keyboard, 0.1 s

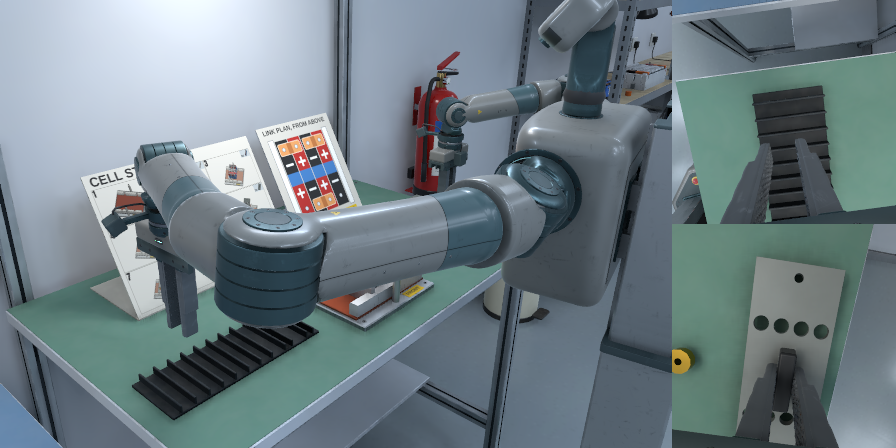R 307 623 1578, 0 100 -1, 64 1 77, 18. L -239 531 824, 0 100 0, -76 0 65, 28. Base. Camera 1510, 0 40 92, 100 -1 0

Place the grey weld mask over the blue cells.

R> a9 r17 s15 x18
